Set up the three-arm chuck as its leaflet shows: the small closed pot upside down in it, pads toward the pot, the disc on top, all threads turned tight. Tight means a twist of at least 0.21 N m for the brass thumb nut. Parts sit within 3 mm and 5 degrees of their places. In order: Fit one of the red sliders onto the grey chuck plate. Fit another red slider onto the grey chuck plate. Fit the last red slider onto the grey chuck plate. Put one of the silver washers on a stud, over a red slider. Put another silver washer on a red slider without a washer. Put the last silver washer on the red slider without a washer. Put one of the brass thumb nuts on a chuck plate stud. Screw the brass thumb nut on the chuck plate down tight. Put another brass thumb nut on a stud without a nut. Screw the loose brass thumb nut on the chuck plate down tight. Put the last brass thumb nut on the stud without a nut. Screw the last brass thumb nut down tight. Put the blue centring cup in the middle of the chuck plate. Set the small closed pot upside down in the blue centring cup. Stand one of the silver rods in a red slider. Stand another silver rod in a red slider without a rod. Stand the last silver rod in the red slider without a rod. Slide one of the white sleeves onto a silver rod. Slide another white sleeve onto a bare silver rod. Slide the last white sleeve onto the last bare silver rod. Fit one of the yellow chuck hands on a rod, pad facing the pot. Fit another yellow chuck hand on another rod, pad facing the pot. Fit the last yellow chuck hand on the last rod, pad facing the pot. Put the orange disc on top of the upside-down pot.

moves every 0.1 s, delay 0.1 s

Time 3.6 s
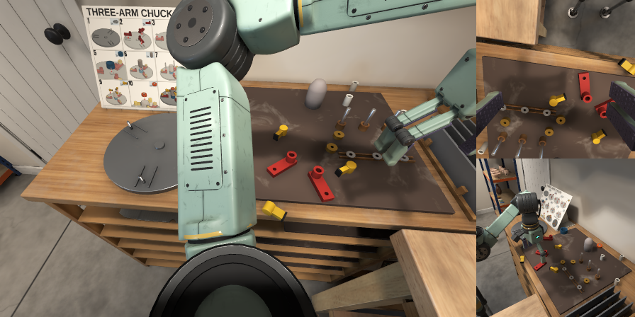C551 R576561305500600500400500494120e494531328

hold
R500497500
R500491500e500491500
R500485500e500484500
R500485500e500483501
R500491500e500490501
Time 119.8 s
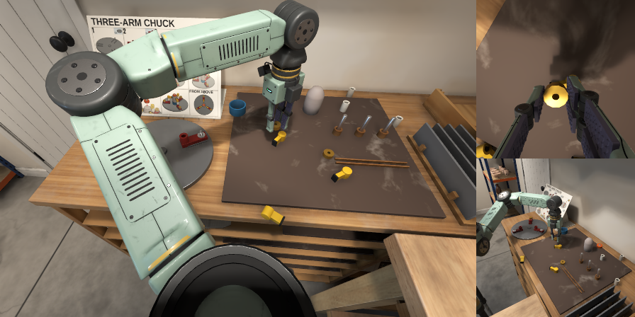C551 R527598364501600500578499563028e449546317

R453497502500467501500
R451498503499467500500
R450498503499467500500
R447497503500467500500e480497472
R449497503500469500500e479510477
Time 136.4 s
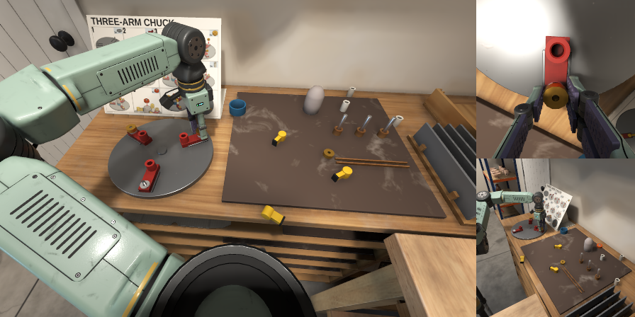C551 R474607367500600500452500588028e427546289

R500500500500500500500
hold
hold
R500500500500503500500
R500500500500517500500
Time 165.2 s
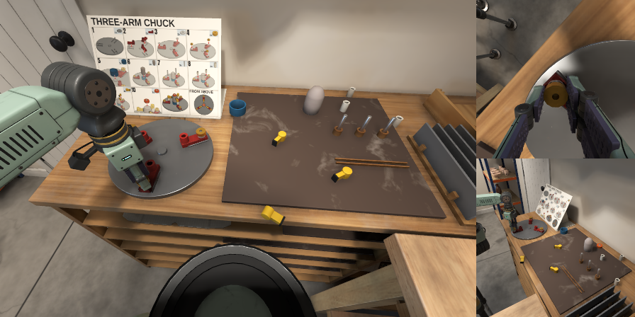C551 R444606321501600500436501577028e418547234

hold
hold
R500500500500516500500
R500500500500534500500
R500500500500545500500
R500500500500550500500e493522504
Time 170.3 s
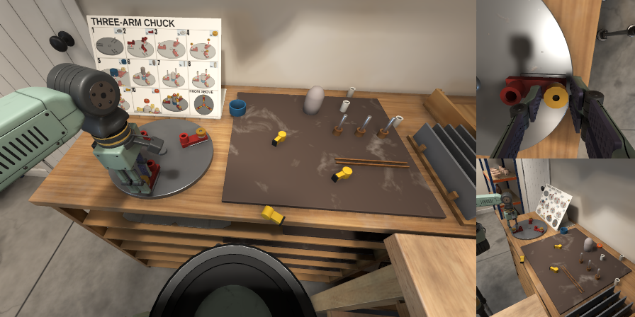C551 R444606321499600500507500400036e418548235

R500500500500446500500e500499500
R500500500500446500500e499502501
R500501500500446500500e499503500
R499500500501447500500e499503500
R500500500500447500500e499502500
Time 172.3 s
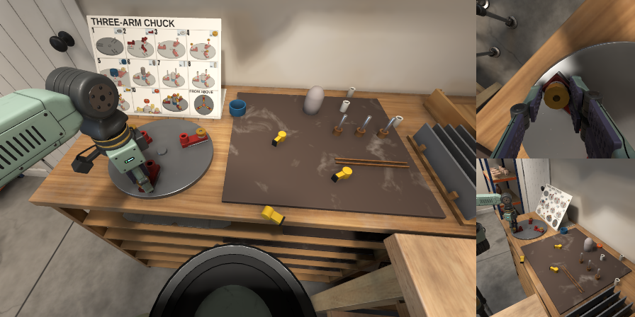C551 R444607321501600500432501573032e420544234

hold
hold
R500500500500500500500
hold
R500499500500500500490
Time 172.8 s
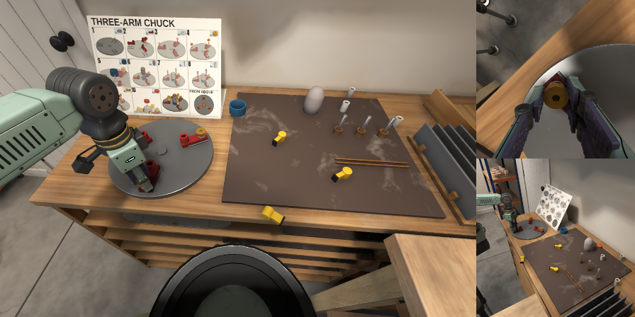C551 R444607321501600500432500573027e420544234

R500500500500509500500
R500500500500526500500
R500500500500540500500e493519503
R500500500500548500500
R500500500500553500500
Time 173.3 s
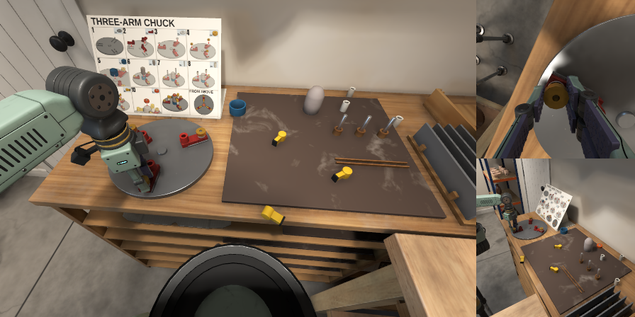C551 R444607321501600500470500595027e418548235

R500500500500554500500
R500500500500554500500
R500500501500555500500
R500500501500554500500e498507504
R500500501500554500500e499502502
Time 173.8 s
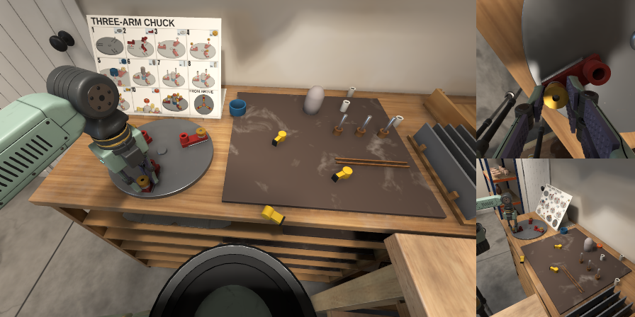C551 R444607321500600499565500576027e415558237

R500500501500555500500
R500500501500555500500e500500501
R500500501500554500500
R500500501500555500500e500500500
R501500501500554500500e501495499
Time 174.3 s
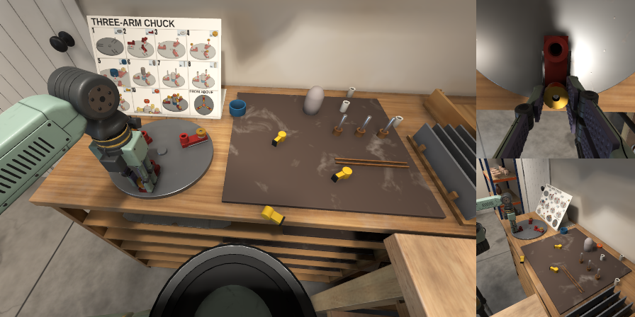C551 R444608321500600499599500484027e414561237

R501500501500554500500e500500501
R501500501500554500500e501496500
R501500501500556500500
R501500501500555500500e500501501
R501500501500554500500e501496499
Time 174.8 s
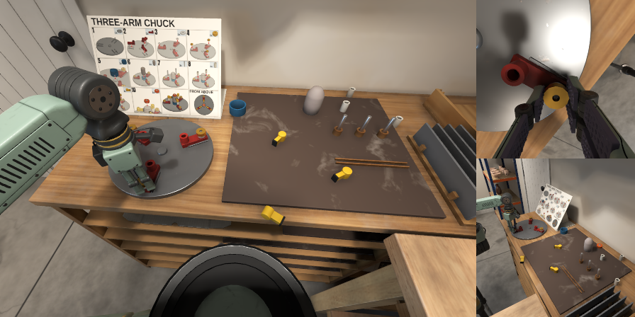C551 R444608321499600500537500407027e414560237

R502500501500554500500
R502500500500554500500e500500500
R502500500500555500500e501497499
R501500500499554500500
R501500500499554499500e500499500
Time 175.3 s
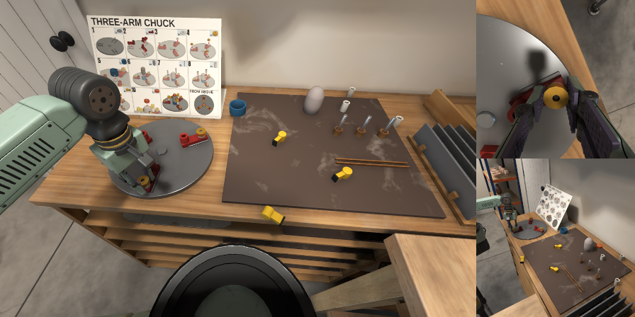C551 R444607321499600501439500420027e415560237

R501500500499555500500e500497499
R501500500500551500500
R501500500500547500500
R501500500500533500500
R501500500500515500500
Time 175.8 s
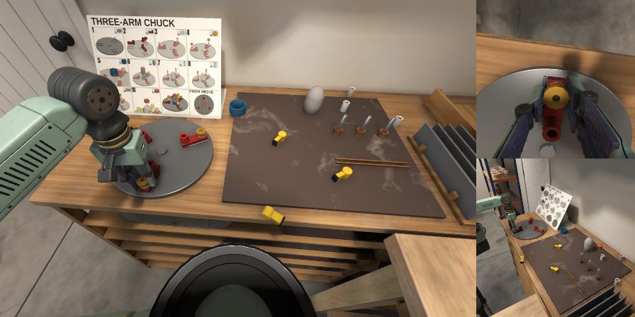C551 R444608321500600501400500501027e414564238

hold
hold
R500500500500500500510
R500500500500500500509
hold
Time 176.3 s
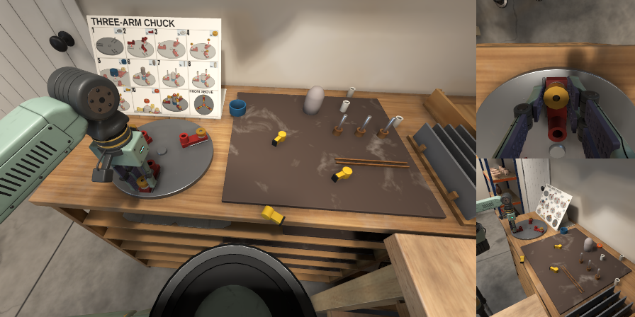C551 R444608321500600501400500509032e413566238

hold
R500500500500497500500
R500500500500482500500
R500500500500466500500
R500499500500455500500
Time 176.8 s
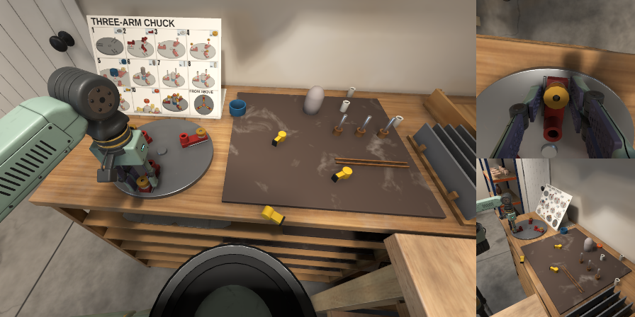C551 R444608321500600500401500490036e414565238

R500500500500449500500e504480494
R500500500500446500500
R500499500500446500500
R499499500501444500500
R500500500501446500500
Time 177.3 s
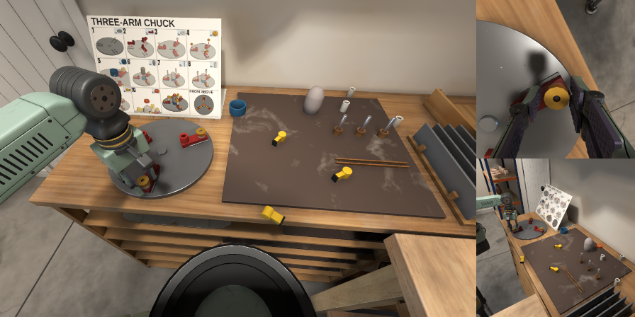C551 R444607321499600500452500412036e416554236

R500500500500446500500e508476496
R500500500500446500500e505486498
R500500500501446500500e501497498
R499500500501445500500e499503499
R499500500500445500500e499501499
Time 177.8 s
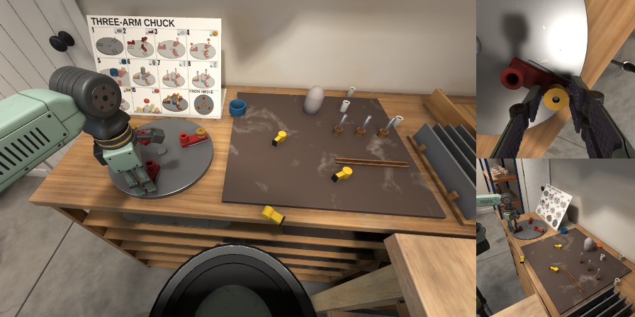C551 R444608321499600500551500414036e419547235

R500500500500446500500e499502501
R500500500500446500500e500500500
R500500500500446500500e499502500
R500499499500445500500e500500499
R500499500500445500500e501496498
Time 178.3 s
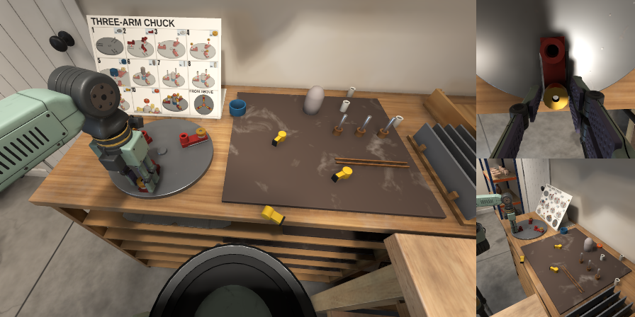C551 R444607321500600499600500508036e418547235

R500500500500445500500e500500499
R500500500500445500500e500500499
R500500500500444500500e499503499
R501500499500445500500e500500499
R501500500500446500500e499502500
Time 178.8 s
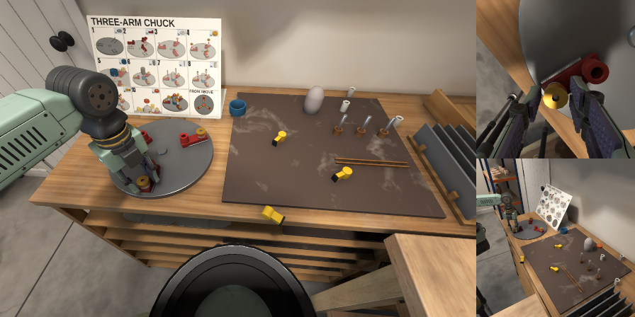C551 R444607321501600499552500585036e418547235

R500500500500446501500e502495500
R500500500500447500500e500501499
R500500500500447500500e501498499
R500500500500450500500
R501500500500459500483
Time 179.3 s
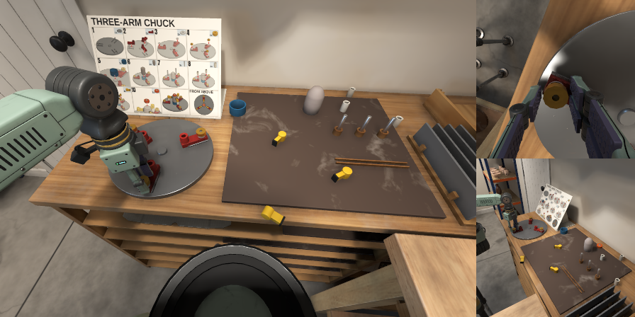C551 R444607321500600500456500590036e419546234

R501500500500476500500
hold
hold
hold
hold
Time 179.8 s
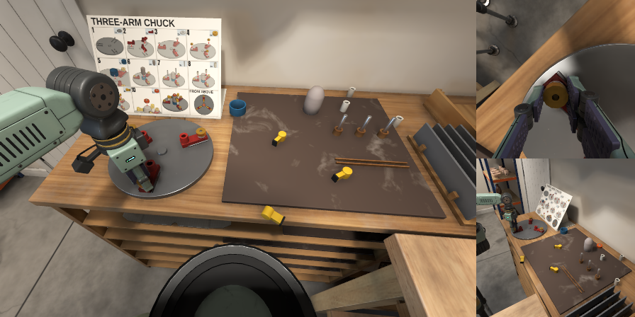C551 R444607321500600500431500573028e421541234

hold
hold
R500500499500503500500
R500500499500517500500
R500500499500534500500e493517501
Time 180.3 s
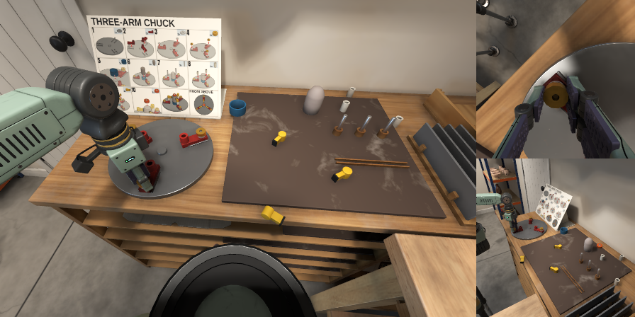C551 R444607321500600500435500576028e421541234

R500500499500546500500
R500500500500553500500
R500500500500553500500
R499500500500555500500
R499500500500555500500e493524505
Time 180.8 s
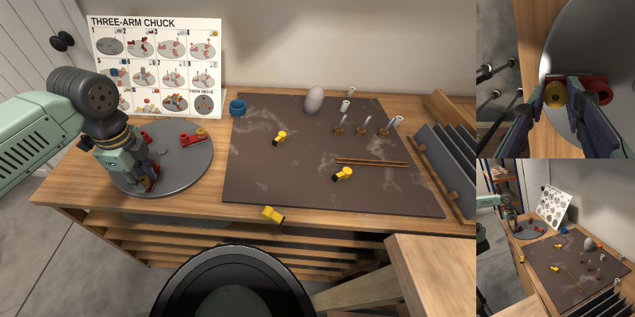C551 R444607321500600500529500596027e416554235

R499500500500555500500
R499500501500554500500e496515505
R499500501500554500500e500500502
R500500501500554500500
R500500501500555500500e501495500
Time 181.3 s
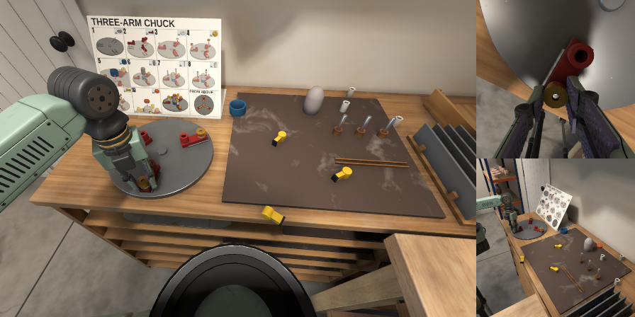C551 R444607321500600499594500533027e415560237

R500500501500554500500
R500500501500554500500e499503501
R500500502500554500500e501496500
R501500502500554500500
R501500501500555500500e500500500
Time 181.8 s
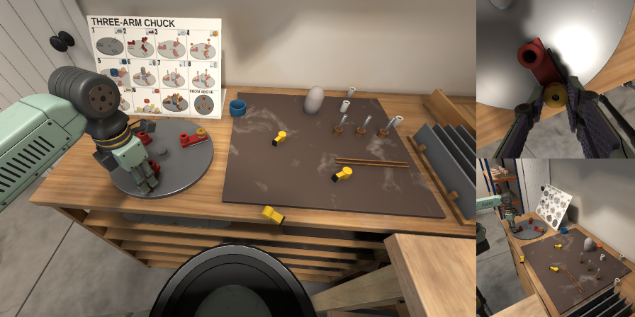C551 R444607321499600499578500437027e415560237

R501500501500555500500e501496500
R501500501500555499500
R501500501500556499500e500500499
R501500501500555499500e500499498
R502500501500555500500e499503501
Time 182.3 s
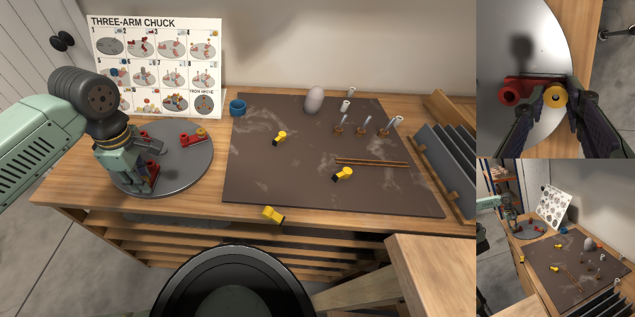C551 R444607321499600500486500401027e415560237

R502500500500554500500e500500500
R502500500500554500500e500501500
R501500500500556500500e502494499
R501500500499554500500e500498500
R501500500499549500500
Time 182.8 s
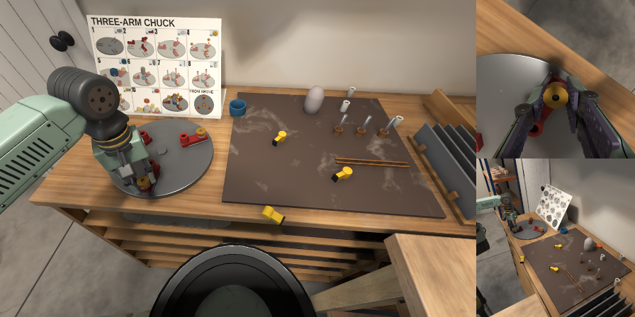C551 R444607321500600501408500460027e415560237

R501500500499541500500
R501500500500525500500
hold
hold
R501500500500500500500
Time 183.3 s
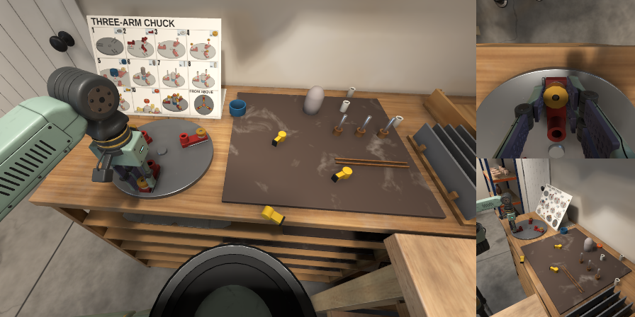C551 R444608321500600500400500508027e414564238

R501500500500500500510
R501500500500500500508
hold
R500500500
R500500500500497500500
R500500500500483500500
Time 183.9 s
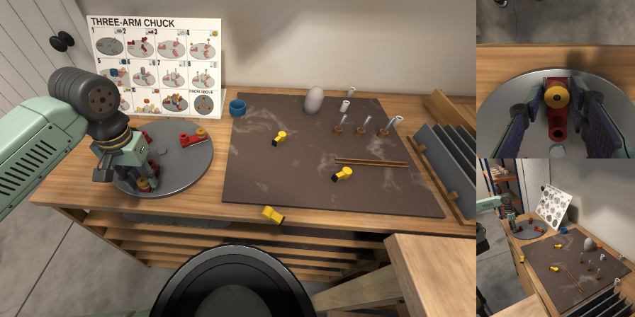C551 R444608321500600500400500509036e414564238

R500500500500466500500e503485496
R499500500500455500500
R499499500500448500500
R500499500500446500500
R500500500501445500500
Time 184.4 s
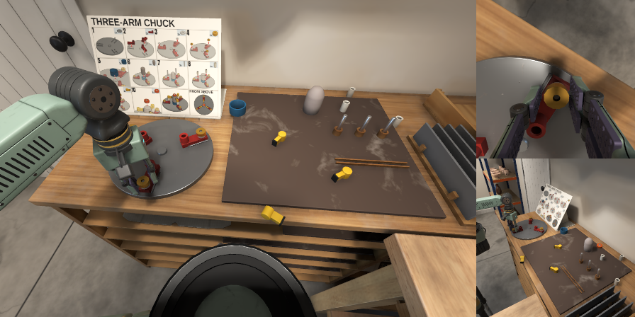C551 R444607321500600500415500447036e415557236

R500500500501445500500e507478495
R500500500500446500500
R499500500500445500500e504488498
R500499500501446500500e501498498
R500499500501446500500e499503499
